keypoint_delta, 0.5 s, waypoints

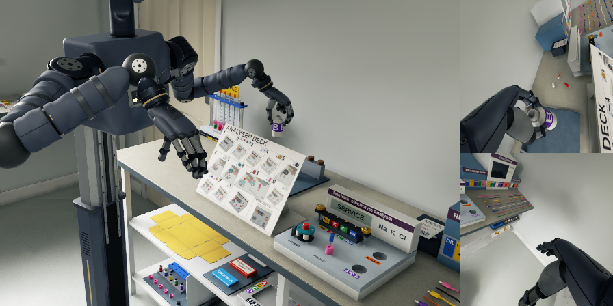R -93 435 972, 0 100 0, 82 0 -57, 96, tips 15 -12 123, 21 106 124, 4 106 125, -13 107 122, -28 104 102. L 205 595 1742, 1 100 1, -99 0 16, 33, tips 16 -21 124, 24 -69 125, 6 -70 125, -10 -43 56, -22 -42 51. Base. Camera 894, 1 39 92, 100 -3 0

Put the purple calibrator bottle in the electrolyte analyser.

R500500500t500500500 L536447436515499499485499501t501479495i499509498m500511497r500500500l501501501 B500500500
